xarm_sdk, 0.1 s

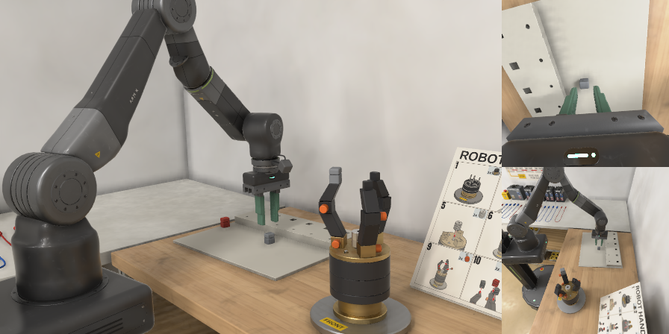R 608 -16 73, 0 0 -100, -98 21 0, 30. Base. Camera -393 -896 466, 72 67 -19, 67 -74 -4
arm.set_servo_cartesian([608.3, -16.5, 72.8, 180.0, -0.3, -101.9])
arm.set_gripper_position(234)
base.move(0.0, 0.0, 0.0)

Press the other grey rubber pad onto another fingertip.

arm.set_servo_cartesian([609.9, -15.2, 66.0, 180.2, 0.0, -102.0])
base.move(-0.1, 0.0, 0.0)
